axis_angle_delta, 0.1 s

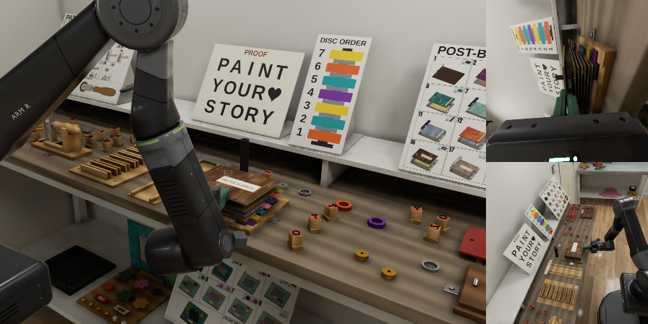R 469 -298 59, 99 16 -1, -1 0 -100, 2. Base. Camera -243 -716 462, 82 43 -37, 47 -88 2

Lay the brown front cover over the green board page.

position: 0.0 0.0 0.0; rotation: 0.18 0.98 0.00 0.7; gripper: 0.0
base: 0.0 0.0 0.0
